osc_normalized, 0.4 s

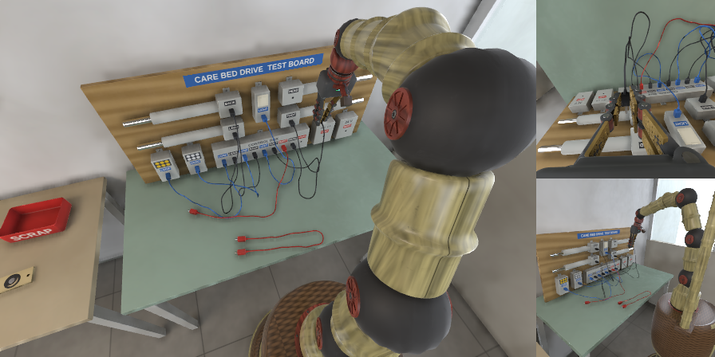R 600 -216 1152, 26 -4 -96, 10 99 -1, 17. Base. Head -19 52. Camera 43 166 1648, 58 -20 -79, -32 -95 0

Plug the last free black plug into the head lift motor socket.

[0.413, 0.171, -0.005, -0.006, -0.011, 0.110, 1.00, 0.000, 0.000, 0.000, 0.000, 0.000]
